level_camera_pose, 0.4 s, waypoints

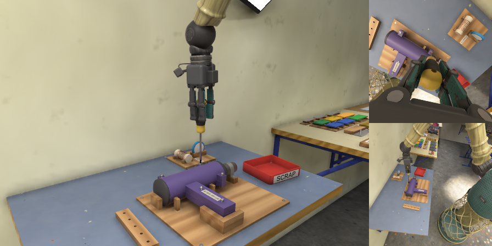R 55 188 839, 4 100 -2, 58 -1 81, 31. Base. Camera 411, 0 25 97, 100 -1 0
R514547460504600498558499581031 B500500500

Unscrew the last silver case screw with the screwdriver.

R514548461504600502465500594022
